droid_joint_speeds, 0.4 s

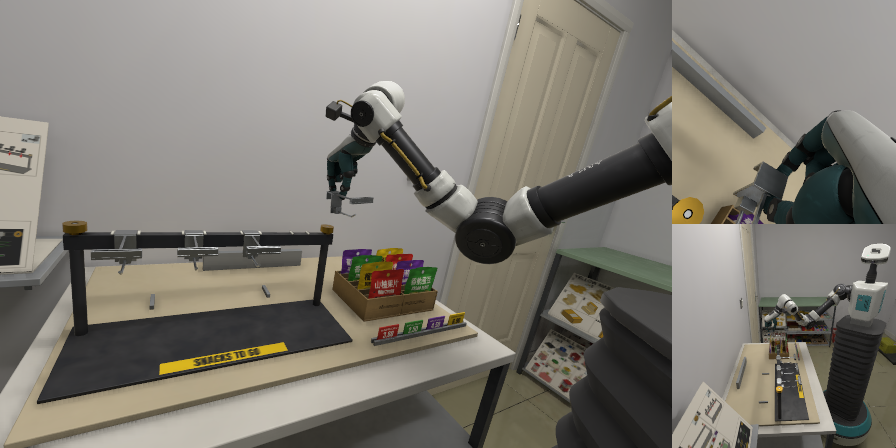R joints 36 29 96 3 -105 33, 508 -468 1130, -6 -2 -100, 71 -70 -3, 8, tips 15 31 124, 15 62 125, 7 45 63, -10 43 56, -22 42 51. Torso joints 454. Base. Camera 378 242 1230, 17 -96 -24, -97 -21 14

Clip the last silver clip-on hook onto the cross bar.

[0.04, -0.67, -0.10, -0.74, 0.08, 0.09, 1.00, 0.000, 0.000, 0.000, 0.000, 0.000, 0.000, 0.000, 0.000, 0.000, 0.000, 0.000, 0.000, 0.000, 0.000, 0.000, 0.000, 0.000, 0.000, 0.000]
